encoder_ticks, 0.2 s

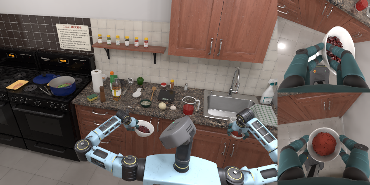R joints 96 79 -70 116 -97 97 -41, 470 -371 279, 41 -11 -91, -25 -97 0, 70, tips 19 -41 130, 19 45 131, -19 44 131, -19 -41 131. L joints 82 78 -74 114 -96 63 -41, 539 289 201, 54 -24 -80, 9 -94 34, 0, tips 18 8 130, 19 -5 129, -19 -8 129, -19 6 130. Torso joints 766. Base. Camera -592 96 1161, 85 12 -51, 14 -99 0
3144,2952,1255,3366,946,3155,1577,70,19,-41,130,19,45,131,-19,44,131,-19,-41,131,2986,2930,1207,3344,953,2763,1576,0,18,8,130,19,-5,129,-19,-8,129,-19,6,130,766,0,0,2048

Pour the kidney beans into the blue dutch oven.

3145,2952,1256,3368,946,3156,1578,55,19,-13,126,22,0,120,-16,0,119,-16,2,119,2985,2935,1209,3345,959,2759,1574,0,18,-17,115,19,28,104,-19,26,105,-19,-29,103,766,0,55,2048
